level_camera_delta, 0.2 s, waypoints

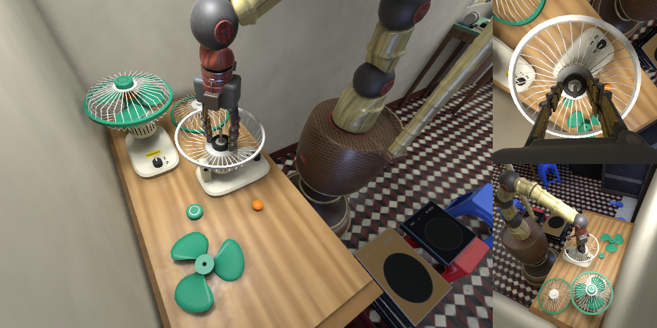R -47 426 433, 0 100 1, 97 0 -24, 52. Camera 614, 4 78 63, 100 -5 0

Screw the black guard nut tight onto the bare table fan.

R500500500500598501496
